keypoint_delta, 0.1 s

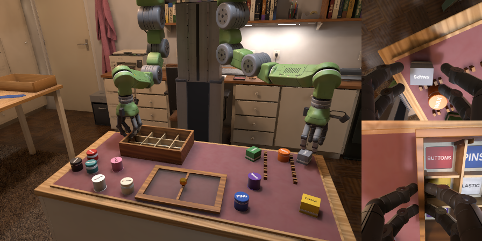R -239 483 976, 0 100 0, 95 0 -31, 8, tips 18 -12 147, 18 11 147, -18 11 147, -18 -11 147. L 470 462 798, 0 100 0, -68 0 -74, 54, tips 18 35 146, 18 -34 146, -18 -35 146, -18 35 146. Base. Camera 1374, -1 40 92, 100 3 0

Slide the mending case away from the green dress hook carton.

R499500500508501498493501503t500520491i500475488m500477488r500523488 L500500500497500496503500503t500500500i500500500r500500500 B500500500
